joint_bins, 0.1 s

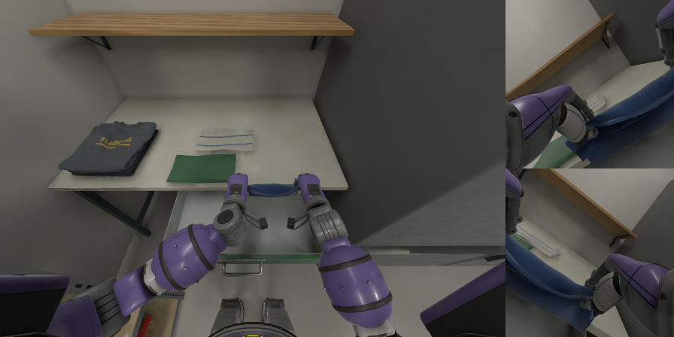R joints -10 11 -10 117 -17 -34 26, 409 -166 905, 50 0 -86, 86 0 50, 8, tips 16 31 125, 23 54 126, 5 54 125, -13 49 122. L joints 14 23 -54 110 -42 -62 70, 410 36 904, 50 -1 -86, -86 1 -50, 7, tips 16 -35 124, 22 -58 126, 4 -57 125, -13 -52 122. Torso joints 540. Base. Head 0 52. Camera 78 0 1428, 62 0 -78, 0 -100 0

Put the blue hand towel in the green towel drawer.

131 126 119 124 115 125 139 0 129 129 128 128 127 128 128 128 128 128 128 128 127 136 131 129 131 132 132 0 128 128 128 128 128 128 128 128 128 128 128 128 128 128 128 128 128 128
